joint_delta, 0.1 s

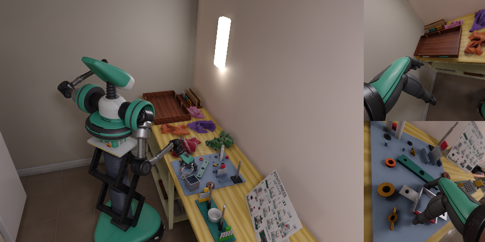R joints -31 12 12 122 -20 -85 79, 247 -421 847, 0 0 -100, 14 -99 0, 95, tips 15 -9 124, 23 99 126, 7 102 125, -10 40 66, -21 39 59. L joints 30 80 0 129 77 -90 38, 394 314 1250, 0 0 -100, -100 0 0, 96, tips 15 12 123, 21 -106 124, 4 -106 125, -13 -107 122, -28 -104 102. Torso joints 389. Base. Camera -960 -1010 2044, 75 41 -52, 50 -86 4

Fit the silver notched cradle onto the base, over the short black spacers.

R500500500500500500500490t500507501i500500499m500495500r500500500l500500500 B500500500
